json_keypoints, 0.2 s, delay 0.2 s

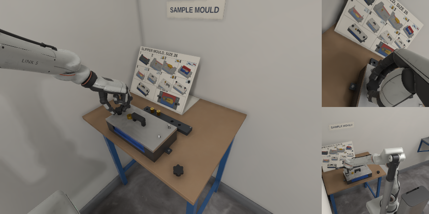R 526 251 102, 0 -1 -100, 98 -22 0, 25, tips 20 42 176, 34 89 178, 8 88 178, -14 61 79, -31 60 72. Base. Camera 226 -292 525, 60 54 -59, 64 -77 -6
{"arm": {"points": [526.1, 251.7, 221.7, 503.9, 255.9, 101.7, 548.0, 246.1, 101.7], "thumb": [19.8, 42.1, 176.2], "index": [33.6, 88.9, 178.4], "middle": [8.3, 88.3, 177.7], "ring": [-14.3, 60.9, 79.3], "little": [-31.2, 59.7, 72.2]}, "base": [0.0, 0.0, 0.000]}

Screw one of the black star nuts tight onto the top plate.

{"arm": {"points": [526.7, 252.9, 222.8, 514.1, 260.5, 102.7, 537.8, 241.7, 102.9], "thumb": [24.9, 72.4, 166.1], "index": [30.7, 72.1, 173.1], "middle": [8.4, 74.1, 171.7], "ring": [-14.5, 61.6, 78.9], "little": [-30.2, 58.8, 72.6]}, "base": [-0.1, 0.1, 0.001]}
